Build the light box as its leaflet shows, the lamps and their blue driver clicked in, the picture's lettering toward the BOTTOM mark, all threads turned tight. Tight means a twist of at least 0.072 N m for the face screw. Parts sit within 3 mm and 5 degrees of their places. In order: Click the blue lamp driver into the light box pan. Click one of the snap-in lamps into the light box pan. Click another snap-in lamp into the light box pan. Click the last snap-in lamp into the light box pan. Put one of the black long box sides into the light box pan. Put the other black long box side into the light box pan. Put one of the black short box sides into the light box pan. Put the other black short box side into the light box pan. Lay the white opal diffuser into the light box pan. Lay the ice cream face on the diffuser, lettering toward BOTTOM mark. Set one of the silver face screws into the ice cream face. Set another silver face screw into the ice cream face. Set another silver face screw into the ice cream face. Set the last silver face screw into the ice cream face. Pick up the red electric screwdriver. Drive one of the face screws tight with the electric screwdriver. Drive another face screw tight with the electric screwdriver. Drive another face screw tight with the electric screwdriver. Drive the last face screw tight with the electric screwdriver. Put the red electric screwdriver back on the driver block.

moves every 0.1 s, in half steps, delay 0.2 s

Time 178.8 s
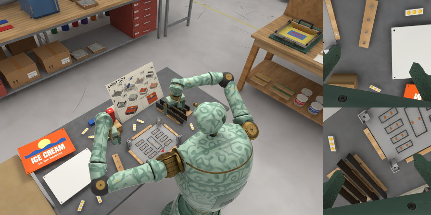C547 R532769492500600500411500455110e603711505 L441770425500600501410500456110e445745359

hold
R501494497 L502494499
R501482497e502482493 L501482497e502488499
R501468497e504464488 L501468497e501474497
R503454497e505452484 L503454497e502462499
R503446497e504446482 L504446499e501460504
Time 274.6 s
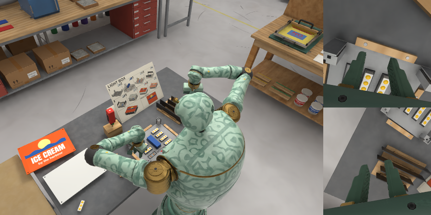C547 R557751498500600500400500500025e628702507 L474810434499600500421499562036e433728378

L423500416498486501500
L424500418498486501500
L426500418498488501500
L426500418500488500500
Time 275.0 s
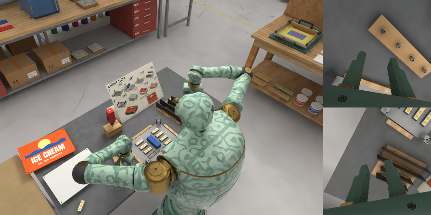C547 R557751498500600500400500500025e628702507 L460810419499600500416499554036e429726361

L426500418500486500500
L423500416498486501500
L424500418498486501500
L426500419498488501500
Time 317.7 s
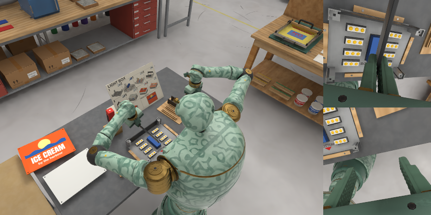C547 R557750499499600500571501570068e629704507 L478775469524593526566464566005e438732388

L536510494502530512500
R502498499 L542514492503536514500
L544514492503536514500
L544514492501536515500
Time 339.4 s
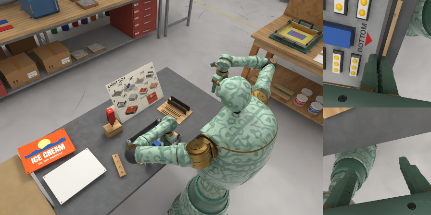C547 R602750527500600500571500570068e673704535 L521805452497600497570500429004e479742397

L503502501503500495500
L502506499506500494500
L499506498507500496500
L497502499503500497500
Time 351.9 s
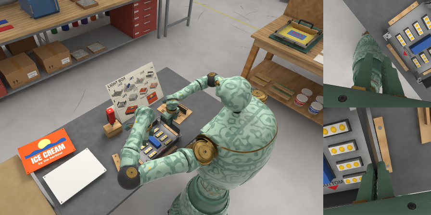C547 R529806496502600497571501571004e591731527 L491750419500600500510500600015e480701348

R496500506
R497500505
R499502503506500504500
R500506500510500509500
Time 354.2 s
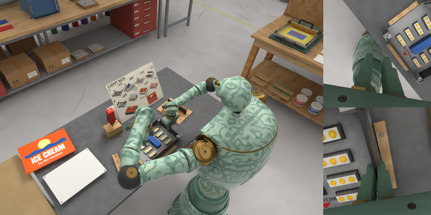C547 R529818497499600500571500571004e591738524 L491750419500600500510500600015e480701348

R502498499
hold
hold
hold
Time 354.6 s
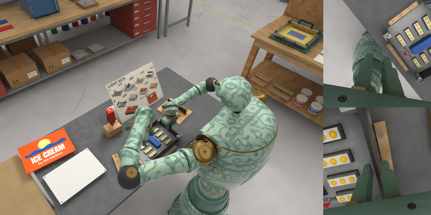C547 R529818497499600500571500571015e591738524 L491750419500600500510500600015e480701348

hold
R502452499500500500516
R504410505
R511410532500498500500
R522436564499494498500
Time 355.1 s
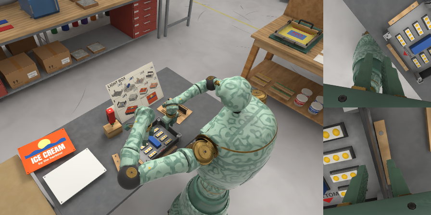C547 R529812497499600500571500571031e591736526 L491750419500600500510500600015e480702348

R529466592
R533488603500496500500
R534498607500496500500
R534498607500494500500
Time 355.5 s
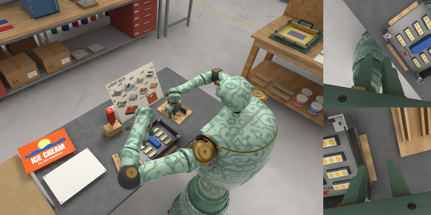C547 R534800511499600500569500573031e598726533 L491750419500600500510500600015e480701348

R534498607
R535498609499496498500
R534498607500496500500
R532498599500496500500
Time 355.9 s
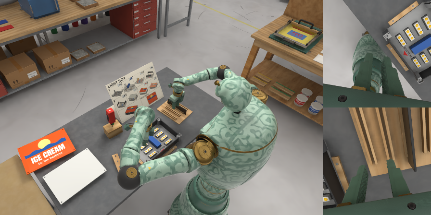C547 R541800534500600500566500575031e609724539 L491750419500600500510500600015e480702348

R519500561
R508500523
hold
hold
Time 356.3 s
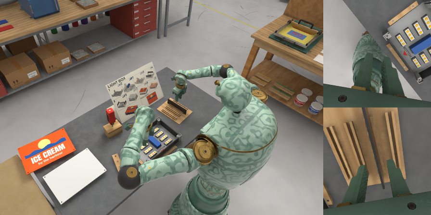C547 R546800551500600499564501577031e614723540 L491750419500600500510500600015e480701348

hold
hold
R495538497
R492574494500502500500
R494580496
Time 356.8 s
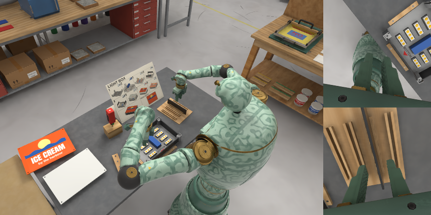C547 R547800551500600500564500577031e614723540 L491750419500600500510500600015e480701348

R497558499
R501536497
R501520497
R500508500
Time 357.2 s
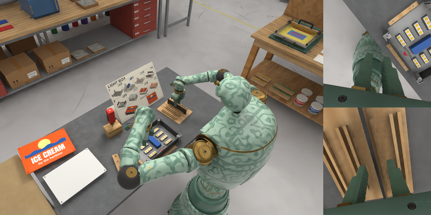C547 R545815551501600499565500576031e610731537 L491750419500600500510500600015e480701348

hold
hold
hold
hold
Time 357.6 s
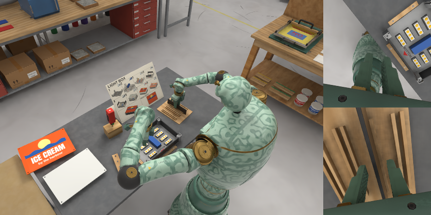C547 R545817550500600500565500576031e610733537 L491750419500600500510500600015e480701348

R500500500501500502469
hold
R502498499500500500500
R501498497
hold
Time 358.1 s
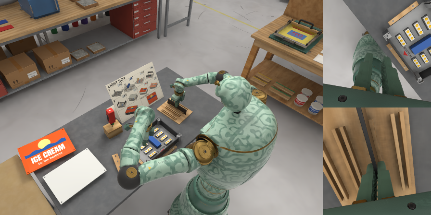C547 R545818550499600500565500576004e610733537 L491750419500600500510500600015e480701348

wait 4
R500498500
hold
hold
R502460499
R502424499
R500406500
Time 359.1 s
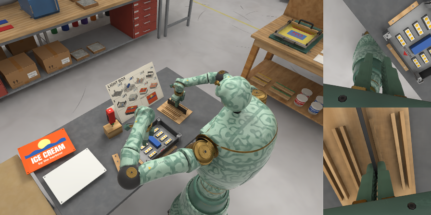C547 R545817550500600500565500576004e611731538 L491750419500600500510500600015e480702348

R502408499
R502406499
R502408499
R500408500
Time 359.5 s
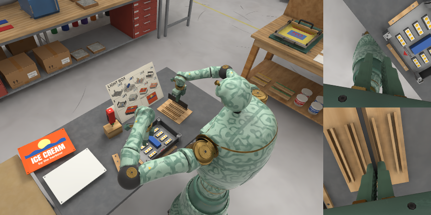C547 R545800550499600500565500576004e614723540 L491750419500600500510500600015e480701348

R500414500
R501444497
R502478499
hold
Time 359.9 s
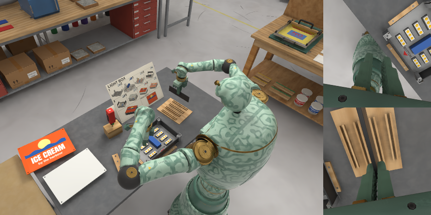C547 R545782550499600500565500576004e616712542 L491750419500600500510500600015e480701348

hold
B500501500
B501505500
B503512501
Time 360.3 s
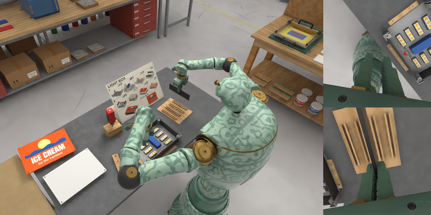C547 R545779550500600500565500576004e616711542 L491750419500600500510500600015e480701348

B506521501
B508530501
B510538501
B512545501
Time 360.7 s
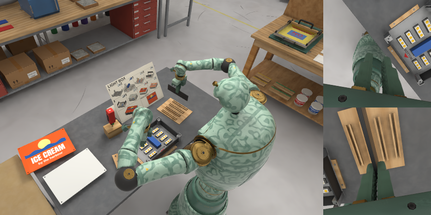C547 R541779548499600500565501576004e612711539 L487750417500600500510500600015e475701346

R499498498 B514552501
B515557502
B516561502
B517565502
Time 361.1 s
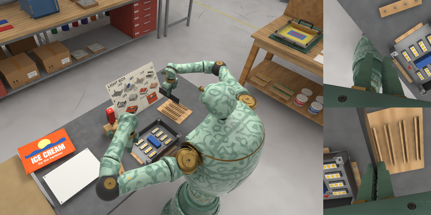C547 R524779538499600500565501576004e595711530 L470750407500600500509500600015e459701336

B517566502
B518568502
B518568502
B517565502
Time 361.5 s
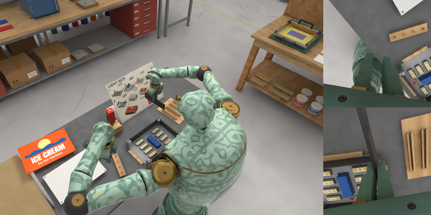C547 R499779524500600500564500577004e570711516 L445750392500600500509500600015e435701321

B516562502
B515558502
B514553502
B513546501
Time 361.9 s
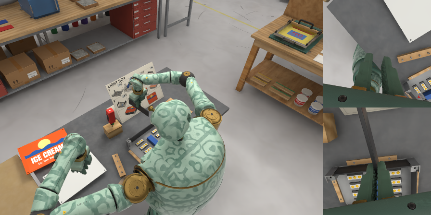C547 R473779509500600500564500577004e544711502 L420750377500600500508500600015e411701306

B511539501
B508531501
B506522501
B503513501
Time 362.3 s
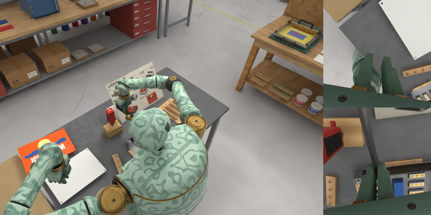C547 R454779498500600500563500577004e526711491 L402750366501600500508500600015e393701295

hold
hold
hold
hold
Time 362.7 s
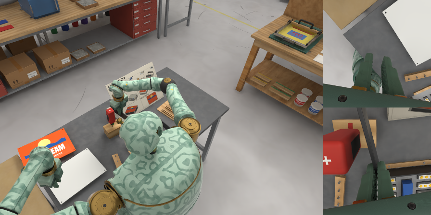C547 R448779494500600500563500578004e520711488 L397750362501600500507500600015e388702291

hold
R503454495
R509410489500502500500
R519394475500504500500
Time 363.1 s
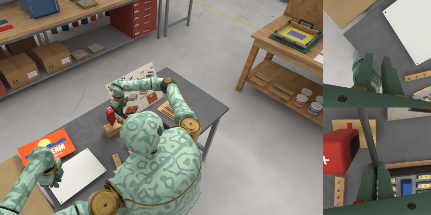C547 R449778494500600500563500578004e520709488 L397750362500600500507500600015e388702291

R529404456
R540424438499504498500
R550444424
R557466413499504498500
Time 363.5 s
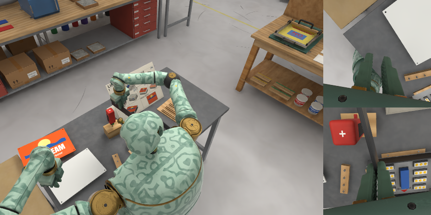C547 R452760490499600500565500576004e525701488 L397750362500600500507500600015e388701291

R561482407
R561498407499502498500
R560510408499502498500
R558526411497504499500
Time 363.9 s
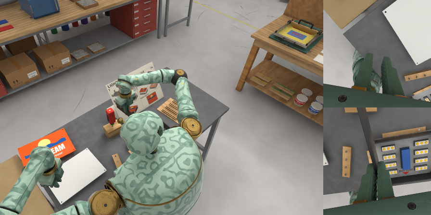C547 R463752472499600501566500575004e534697489 L397750362500600500507500600015e388701291

R556542416497504499500
R548564429499504498500
R534582446
R519596468497502499500
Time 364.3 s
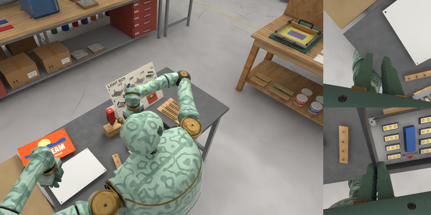C547 R475756454499600501568500573004e537700490 L397750362500600500507500600015e388701291

R508604487498502501500
R503610495500504500500
R501606497
R502596499
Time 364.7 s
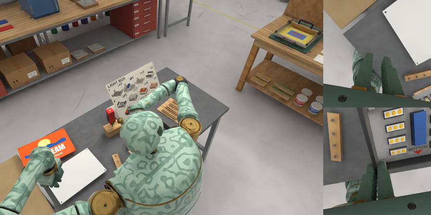C547 R479776446500600500569500572004e535712491 L397750362500600500507500600015e388701291

R502580499
R502546499
R500514500
hold
